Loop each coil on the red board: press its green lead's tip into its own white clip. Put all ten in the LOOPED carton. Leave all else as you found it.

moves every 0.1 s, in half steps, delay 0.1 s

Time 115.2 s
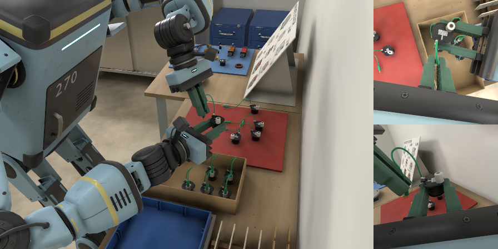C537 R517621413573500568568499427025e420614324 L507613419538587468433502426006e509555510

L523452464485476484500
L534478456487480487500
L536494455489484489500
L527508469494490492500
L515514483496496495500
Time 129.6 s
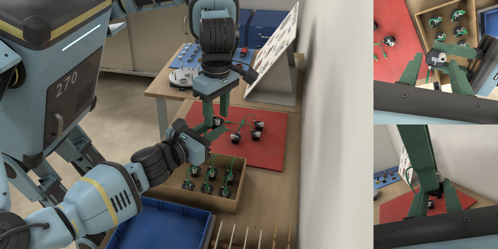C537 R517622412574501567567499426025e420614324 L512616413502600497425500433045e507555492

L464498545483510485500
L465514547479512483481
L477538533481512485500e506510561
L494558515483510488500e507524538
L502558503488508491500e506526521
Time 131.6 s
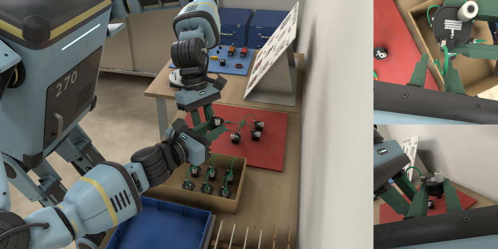C537 R517622413574501567567499426025e420615324 L508636421518595475417500444026e511563509

hold
hold
hold
hold
hold
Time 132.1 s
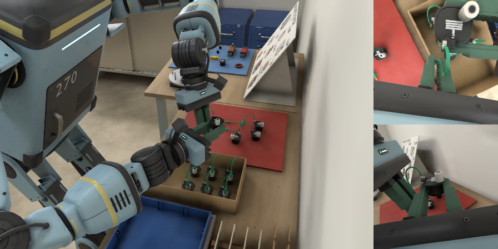C537 R517622413574501567567499426025e420615324 L508636421517595474417499444006e511564509

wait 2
L499482498496494495500
L496460498494488492500
L495436496489484489500e494462505
L495420494486478485500e492452506
L494412492485474484500e490450500
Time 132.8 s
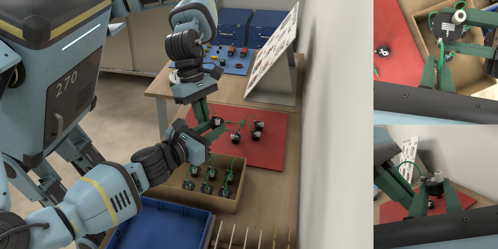C537 R517622413574501567567499426025e420615324 L507623420528591470425501434006e510556510

L496414488485474484500e489452496
L509430475482476483500e489464483
L523452464483478485500
L533478457487480487500
L536494455491484489500
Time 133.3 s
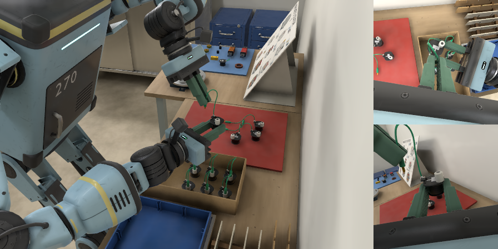C537 R517622413574501567567499426025e420615324 L510608414546582466440500420006e507549504

L528508468494490492500
L515516483496494495500
L505512494
hold
hold
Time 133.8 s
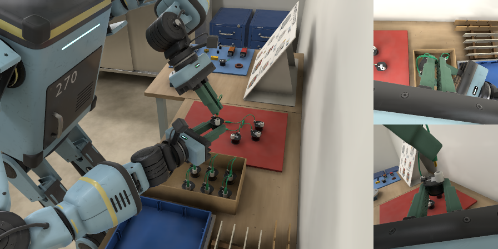C537 R517622413574501567567499426025e420615324 L515610408553578466446500416006e508551499

L501506502
L501512502500500497500
L501514502
L500514500
L500520500e502504499
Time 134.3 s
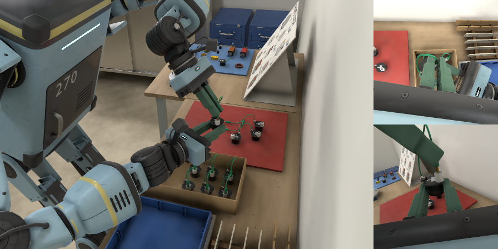C537 R517623412574501567567499426025e420615324 L515612408554577466446501416006e508553499

L498528501
L498534501
L500538503
L500532503
hold
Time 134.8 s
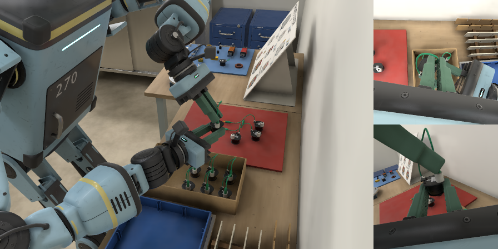C537 R517625412574503567567500426025e420614324 L515616408555575465446500416006e508555498

L500514503
L500504503
L500492503
L500486503
L500490500
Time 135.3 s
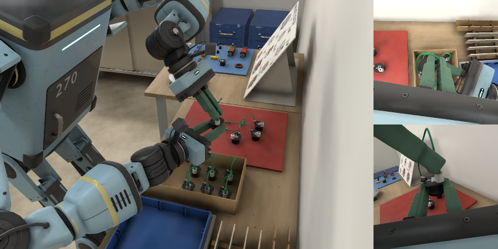C537 R517621413574500567567498426025e420614324 L515613408554577466446501416006e508553499

L500496500
hold
hold
R499508498500500503518
hold
hold
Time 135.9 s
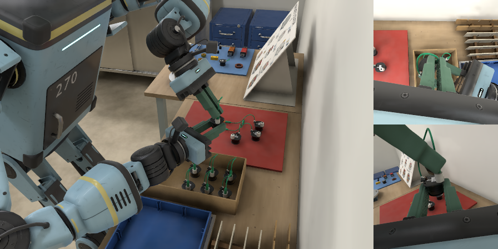C537 R517622413574500567567499426033e420614324 L515613408554577466446501416006e508553499

R500506500500500500500
R497504500
R486502488
R471500472
R454500450
